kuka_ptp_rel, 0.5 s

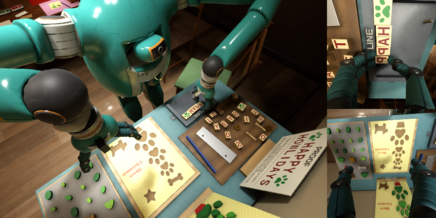R joints 114 91 -90 121 111 -86 -38, 372 -289 265, 0 0 -100, 0 100 0, 126, tips 0 -75 146, 12 74 147, -12 74 147. L joints 101 54 -108 124 -99 58 -90, 339 133 40, 0 0 -100, -100 4 0, 26, tips 0 22 146, 12 -20 147, -12 -20 147. Torso joints 476. Base. Camera 561 -256 664, -43 32 -85, 63 78 -3

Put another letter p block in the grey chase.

L: PTP_REL {A1 -0.16, A2 -0.13, A3 -0.04, A4 -0.12, A5 -0.18, A6 -0.06, A7 0.06}
L: GRIP(10.9)
